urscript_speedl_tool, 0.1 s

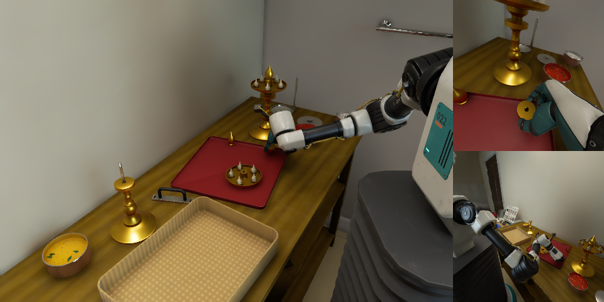R 156 687 1107, -33 91 25, 59 0 81, 23, tips 15 20 124, 16 73 125, 6 44 64, -10 41 58, -21 40 52. Base. Camera 728, -1 54 84, 100 2 0

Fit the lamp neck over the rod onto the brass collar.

speedl(in_tool([0.074, -0.144, -0.086, 0.07, -0.06, -0.30]), a=5)
rq_move(233)
set_thumb([0.000, 0.000, 0.000])
set_index([0.000, 0.000, 0.000])
set_middle([0.000, 0.010, -0.008])
set_ring([-0.010, 0.007, 0.001])
set_little([-0.003, 0.010, -0.009])
set_base([0.000, 0.000, 0.00])
